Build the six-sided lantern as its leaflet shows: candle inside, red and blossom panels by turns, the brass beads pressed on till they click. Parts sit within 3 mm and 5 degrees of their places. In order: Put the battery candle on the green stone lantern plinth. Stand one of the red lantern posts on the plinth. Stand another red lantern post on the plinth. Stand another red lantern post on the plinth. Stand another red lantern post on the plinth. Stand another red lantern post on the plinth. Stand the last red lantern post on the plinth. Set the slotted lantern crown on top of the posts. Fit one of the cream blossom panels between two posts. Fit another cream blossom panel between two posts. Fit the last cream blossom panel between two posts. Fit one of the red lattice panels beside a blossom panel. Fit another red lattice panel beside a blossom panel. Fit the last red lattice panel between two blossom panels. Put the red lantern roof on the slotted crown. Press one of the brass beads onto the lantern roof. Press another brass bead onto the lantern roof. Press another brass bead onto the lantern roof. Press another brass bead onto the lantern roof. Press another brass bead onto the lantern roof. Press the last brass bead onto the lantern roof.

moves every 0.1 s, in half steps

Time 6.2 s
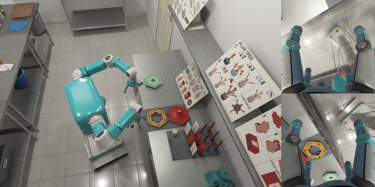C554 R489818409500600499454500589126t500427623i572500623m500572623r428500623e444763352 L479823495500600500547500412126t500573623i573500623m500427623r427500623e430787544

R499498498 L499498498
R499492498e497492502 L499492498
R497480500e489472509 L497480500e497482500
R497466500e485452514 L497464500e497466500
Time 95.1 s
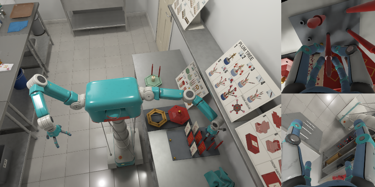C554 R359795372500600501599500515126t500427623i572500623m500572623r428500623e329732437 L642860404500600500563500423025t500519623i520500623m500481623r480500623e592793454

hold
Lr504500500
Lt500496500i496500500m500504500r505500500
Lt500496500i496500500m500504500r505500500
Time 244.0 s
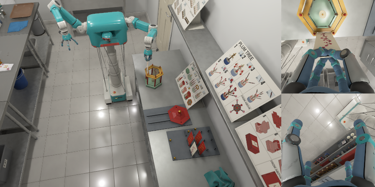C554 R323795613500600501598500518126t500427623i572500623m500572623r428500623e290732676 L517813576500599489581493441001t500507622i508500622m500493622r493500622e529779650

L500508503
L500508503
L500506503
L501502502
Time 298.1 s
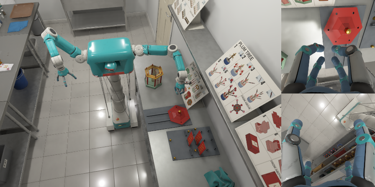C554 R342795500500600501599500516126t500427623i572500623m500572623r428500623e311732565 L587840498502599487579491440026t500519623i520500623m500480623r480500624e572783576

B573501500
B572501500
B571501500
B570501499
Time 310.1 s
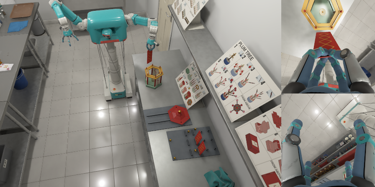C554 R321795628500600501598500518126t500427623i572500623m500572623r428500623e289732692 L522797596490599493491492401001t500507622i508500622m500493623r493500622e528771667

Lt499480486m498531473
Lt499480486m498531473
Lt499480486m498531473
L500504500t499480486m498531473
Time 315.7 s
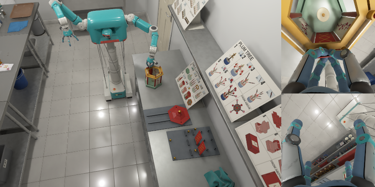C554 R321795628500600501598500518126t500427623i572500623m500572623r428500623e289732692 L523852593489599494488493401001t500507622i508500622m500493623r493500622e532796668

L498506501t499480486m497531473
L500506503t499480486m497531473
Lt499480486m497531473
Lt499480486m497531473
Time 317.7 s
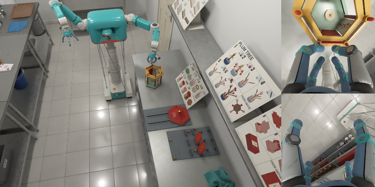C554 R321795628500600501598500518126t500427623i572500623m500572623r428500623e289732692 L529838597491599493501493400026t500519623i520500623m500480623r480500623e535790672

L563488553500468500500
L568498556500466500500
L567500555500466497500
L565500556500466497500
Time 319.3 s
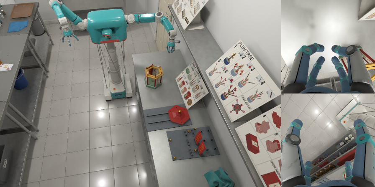C554 R321795628500600501598500518126t500427623i572500623m500572623r428500623e289732692 L582840640502599488580491440026t500519623i520500623m500480623r480500623e550782712

hold
hold
hold
B502500500
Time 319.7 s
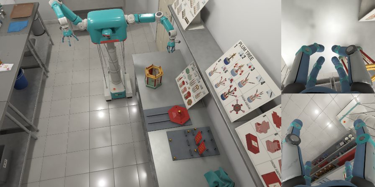C554 R321795628500600501598500518126t500427623i572500623m500572623r428500623e289732692 L582840640502599488580491440026t500519623i520500623m500480623r480500623e550782712

B505500500
B510500500
B515500500
B520500500
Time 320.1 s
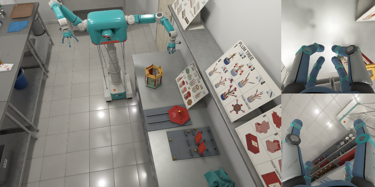C554 R322795623500600501598500518126t500427623i572500623m500572623r428500623e290732688 L583840635502599488580491440026t500519623i520500623m500480623r480500623e551782708

B525500500
B529500500
B534500500
B539500500
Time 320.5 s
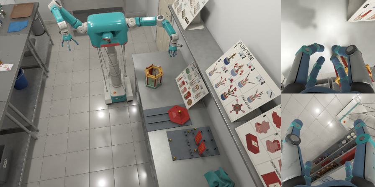C554 R324795610500600500598500518126t500427623i572500623m500572623r428500623e292732675 L585840621502599488580491440026t500519623i520500623m500480623r480500623e553782695

B543500500
B546500500
B551500500
B554500500
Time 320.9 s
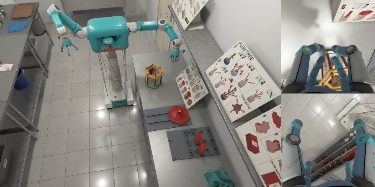C554 R327795592500600501598500518126t500427623i572500623m500572623r428500623e296732655 L588840603502599488580491440026t500519623i520500623m500480623r480500623e557782675

B557500500
B559500500
B564500500
B566500500
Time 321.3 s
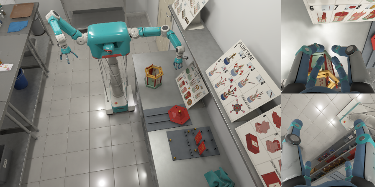C554 R332795566500600500598500518126t500427623i572500623m500572623r428500623e300732629 L593840577502599488580491440026t500519623i520500623m500480623r480500623e561782648

B567500500
B569500499
B572500499
B571500499
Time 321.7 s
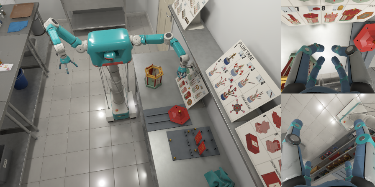C554 R338795535500600501598500518126t500427623i572500623m500572623r428500623e306732599 L598840547502599488580491440026t500519623i520500623m500480623r480500623e567782618

B573500499
B574500499
B573500499
B573500499
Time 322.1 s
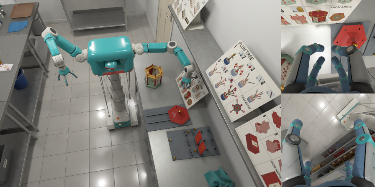C554 R344795499500600501598500517126t500427623i572500623m500572623r428500623e311732566 L605840510502599488580491440026t500519623i520500623m500480623r480500623e572782586

B573500499
B572500499
B571500499
B568499499
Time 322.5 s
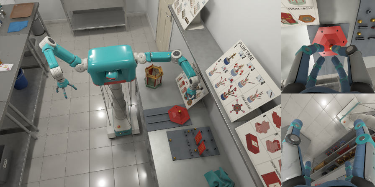C554 R350795467500600501599500517126t500427623i572500623m500572623r428500623e317732535 L610840478502599488579491440026t500519623i520500623m500480623r480500623e578782554

B566499500
B566499502
B563500503
B559500503
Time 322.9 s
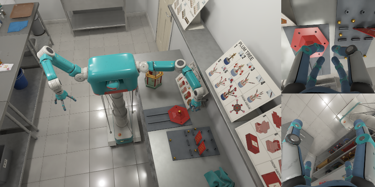C554 R354795440500600501599500517126t500427623i572500623m500572623r428500623e322732507 L615840450502599488579491440026t500519623i520500623m500480623r480500623e583782525

B557500503
B553500503
B551500503
B546500503
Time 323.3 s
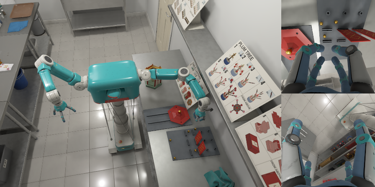C554 R358795417500600501599500517126t500427623i572500623m500572623r428500623e326732483 L619840427502599488579491440026t500519623i520500623m500480623r480500623e587782501

B543500502
B538500501
B534500501
B529500501
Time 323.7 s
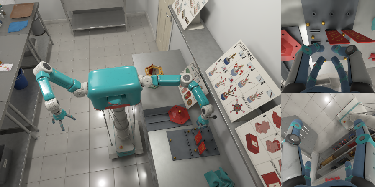C554 R361795400500600501599500517126t500427623i572500623m500572623r428500623e329732466 L622840411502599488579491440026t500519623i520500623m500480623r480500623e590782485

B524500501
B520500500
B515500500
B509500500
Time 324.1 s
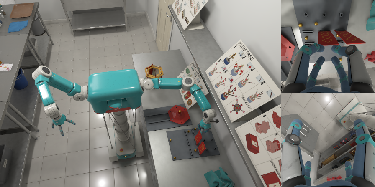C554 R362795392500600501599500517126t500427623i572500623m500572623r428500623e330732457 L623840403502599488579491440026t500519623i520500623m500480623r480500623e592782476

B505500500
hold
hold
hold
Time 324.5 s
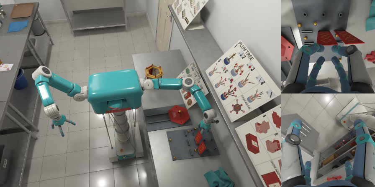C554 R362795392500600501599500517126t500427623i572500623m500572623r428500623e331732455 L623840403502599488579491440026t500519623i520500623m500480623r480500623e592782475

hold
L499518498
L495538496
L495548496
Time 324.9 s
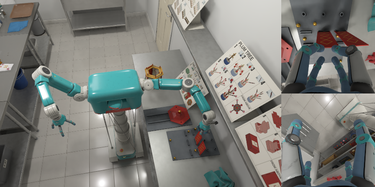C554 R363795392500600501599500517126t500427623i572500623m500572623r428500623e331732456 L623845402502599488579491440026t500519623i520500623m500480623r480500623e592784474

L496548495
L498542497
L497530500
L498516501
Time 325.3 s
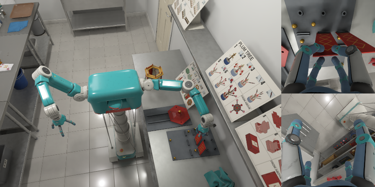C554 R363795392500600501599500517126t500427623i572500623m500572623r428500623e331732456 L622854402502599488579491440026t500519623i520500623m500480623r480500623e592787473

hold
hold
Lt500496500i496500500m500505500r504500500
Li495500500r505500500
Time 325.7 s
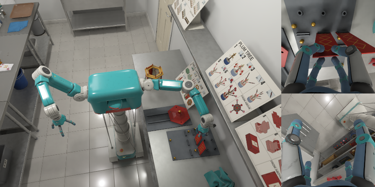C554 R362795392500600501599500517126t500427623i572500623m500572623r428500623e331732456 L622854402502599488579491440023t500518623i519500623m500481624r481500623e592787473

Lt500495500i495500500m500506500r505500500
Lt500495500i494500500m500506500r506500500
Lt500495500i494500500m500506500r506500500
Lt500495500i494500500m500506500r506500500
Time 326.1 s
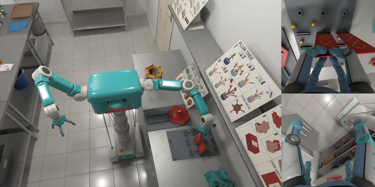C554 R362795392500600501599500517126t500427623i572500623m500572623r428500623e331732456 L622854402502599488579491440012t500513623i513500624m500487624r486500624e592787473

Lt500495500i494500499m500506499r506500499
Lt500495500i494500499m500506499r506500499
Lt500499500i497500499m500502499r502500499
Lt500491495i486500492m500515492r514500492
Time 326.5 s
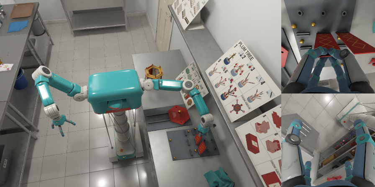C554 R362795392500600501599500517126t500427623i572500623m500572623r428500623e331732456 L622854402502599488579491440006t500510624i510500624m500490624r490500624e592787473

Lt500483487i475500481m500526480r526500481
Lt500477482i468500472m500533471r532500472
L500494503i469500474m500531473r530500474
L498470501t500480485i470500475r530500475
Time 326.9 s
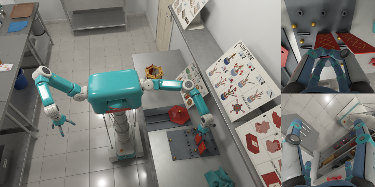C554 R363795392500600501599500517126t500427623i572500623m500572623r428500623e331732456 L622853402502599488579491440001t500507622i508500622m500493622r493500622e592787473

L494444499
L470430493
L448428485
L444426470
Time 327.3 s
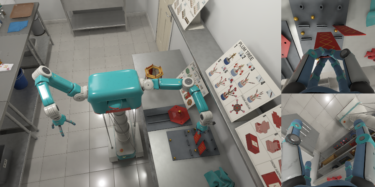C554 R362795392500600501599500517126t500427623i572500623m500572623r428500623e331732456 L615839399502599488580491440001t500507622i508500622m500493622r493500622e592782474

L452426456
L455426448501498502500
L457426447
L455426448
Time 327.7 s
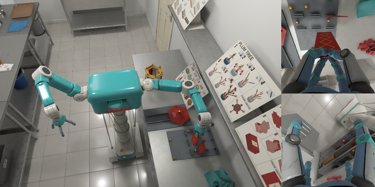C554 R363795392500600501599500517126t500427623i572500623m500572623r428500623e331732456 L606825389502599488580492441001t500507622i508500622m500493622r493500622e590781465

L455424448498498501500
L458424449
L458428449
L461432452
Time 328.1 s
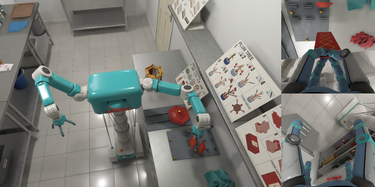C554 R363795392500600501599500517126t500427623i572500623m500572623r428500623e331732456 L596807376501599488581492442001t500507622i508500622m500493622r493500622e585777452

L464436457500498500500
L472448466
L479464476
L489480489
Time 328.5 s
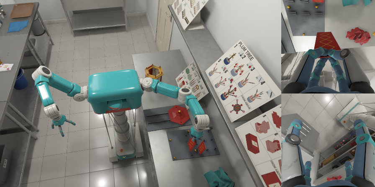C554 R362795392500600501599500517126t500427623i572500623m500572623r428500623e331732456 L590797368501599488581492442001t500507622i508500622m500493622r493500622e578773441

hold
hold
hold
hold
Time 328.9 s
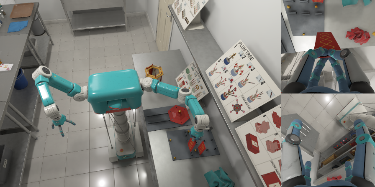C554 R363795392500600501599500517126t500427623i572500623m500572623r428500623e331732456 L590797369501599488581492442001t500507622i508500622m500493622r493500622e578772440

B499500500
B496500500
L500496503 B490500500
B484500500
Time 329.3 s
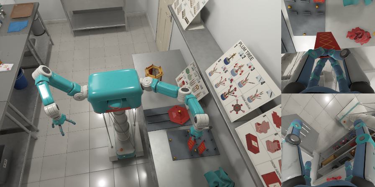C554 R362795394500600501599500517126t500427623i572500623m500572623r428500623e330732458 L590798371501599488581492442001t500507622i508500622m500493622r493500622e578772443

B479500500
B475500500
B470500500
B464500500
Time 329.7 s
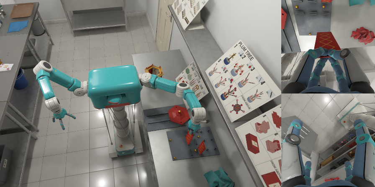C554 R360795405500600501599500517126t500427623i572500623m500572623r428500623e328732469 L588797381501599488581492442001t500507622i508500622m500493622r493500622e576772454

B459500500
B455500500
B451500500
B447500500
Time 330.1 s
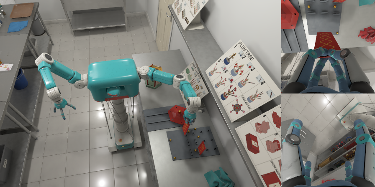C554 R356795427500600501599500517126t500427623i572500623m500572623r428500623e325732488 L584797404501599488581492442001t500507622i508500622m500493622r493500622e572772473

B442500500
B441500500
B437500500
B435500500
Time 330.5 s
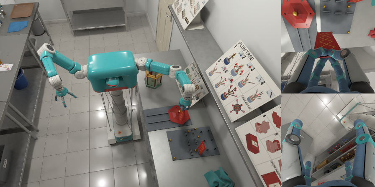C554 R352795450500600501599500517126t500427623i572500623m500572623r428500623e320732514 L580797427501599488581492442001t500507622i508500622m500493622r493500622e568772499

B432500500
B430500500
B429500500
B428500500
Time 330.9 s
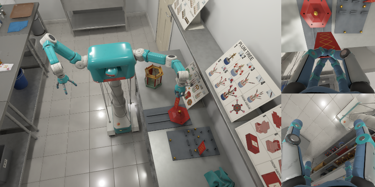C554 R346795485500600501599500517126t500427623i572500623m500572623r428500623e315732545 L574797461501599488581492442001t500507622i508500622m500493622r493500622e562772530

B428500500
Lr529500476 B427500500
B426500500
B428500500
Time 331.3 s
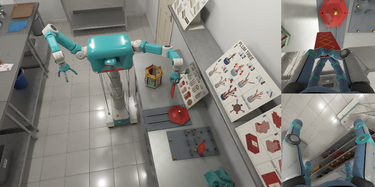C554 R341795517500600501599500517126t500427623i572500623m500572623r428500623e309732577 L568797493501599488581492442001t500507622i508500622m500493622r493500622e557772561

B429500500
B431500500
B432500501
B434500501
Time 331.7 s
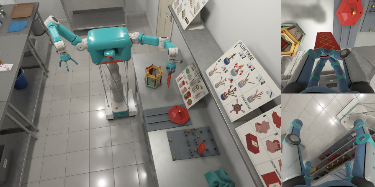C554 R336795543500600501599500517126t500427623i572500623m500572623r428500623e304732607 L563797520501599488581492442001t500507622i508500622m500493622r493500622e551772592

B437500501
B440500501
B443500501
B446500501
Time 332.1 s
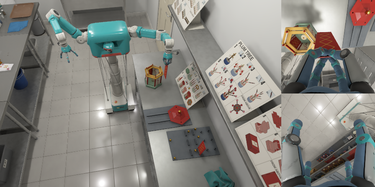C554 R331795573500600501599500517126t500427623i572500623m500572623r428500623e299732634 L558797550501599488581492442001t500507622i508500622m500493622r493500622e547772619

B450500501
B455500501
B459500501
B462500501
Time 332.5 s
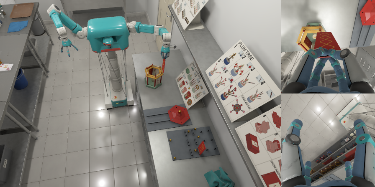C554 R327795592500600501599500517126t500427623i572500623m500572623r428500623e296732654 L555797569501599488581492442001t500507622i508500622m500493622r493500622e543772639

B468500501
B473499501
B478499501
B483500499
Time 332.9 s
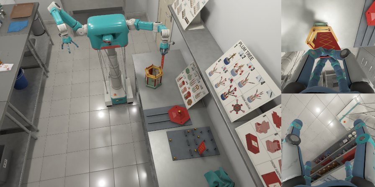C554 R326795603500600501598500518126t500427623i572500623m500572623r428500623e294732666 L553797581501599488582492443001t500507622i508500622m500493622r493500622e541772652

B489500498
B494500498
hold
hold
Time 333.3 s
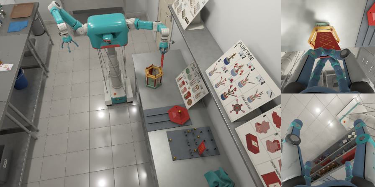C554 R325795605500600501598500518126t500427623i572500623m500572623r428500623e293732669 L553797583501599488582492443001t500507622i508500622m500493622r493500622e541772655

hold
hold
hold
hold
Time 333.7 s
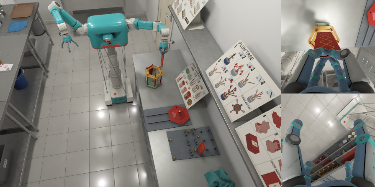C554 R325795606500600501598500518126t500427623i572500623m500572623r428500623e293732669 L553797583501599488581492443001t500507622i508500622m500493622r493500622e541772655

hold
hold
hold
hold
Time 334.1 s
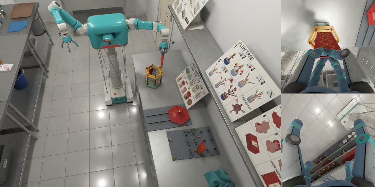C554 R325795606500600501598500517126t500427623i572500623m500572623r428500623e293732669 L552797583501599488581492442001t500507622i508500622m500493622r493500622e540772655

L500518500
L502542496501502502500
L502550496502502503500
L502548499
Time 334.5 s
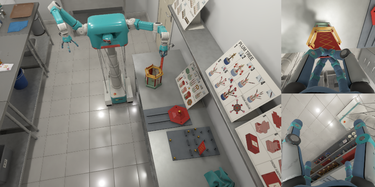C554 R325795606500600501598500517126t500427623i572500623m500572623r428500623e293732669 L553806582500599489581494442001t500507622i508500622m500493622r493500622e542776655

L500536500
L500524503
L500510503500500500500
hold
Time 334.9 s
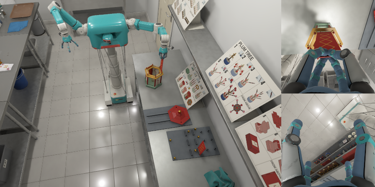C554 R325795606500600501598500517126t500427623i572500623m500572623r428500623e293732669 L553811582500599489581494441001t500507622i508500622m500493622r493500622e543779656

hold
hold
L501498502
L501502502
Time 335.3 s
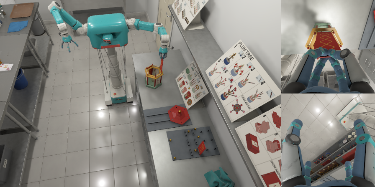C554 R325795606500600501598500517126t500427623i572500623m500572623r428500623e293732669 L553811582500599489581494441001t500507622i508500622m500493622r493500622e543779656

L501506502
L500506503
L500506503
L500508500
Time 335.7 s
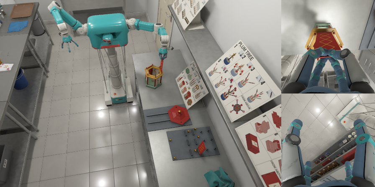C554 R325795606500600501598500517126t500427623i572500623m500572623r428500623e293732669 L553814582500599489581494441001t500507622i508500622m500493622r493500622e543780656

L500508500
L498506501
L500500503
hold
